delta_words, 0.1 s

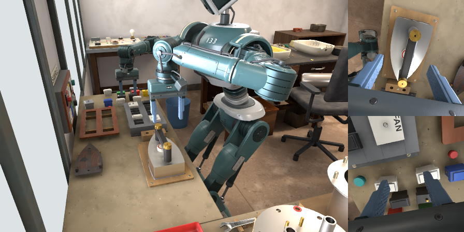R -239 484 1246, -2 100 0, -95 -2 -30, 58. L -22 364 726, 0 100 0, -96 0 -26, 75. Base. Camera 560, 0 45 89, 100 0 0

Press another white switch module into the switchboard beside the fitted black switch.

R left 27 away 39 ccw 1 L right 0 B500500500
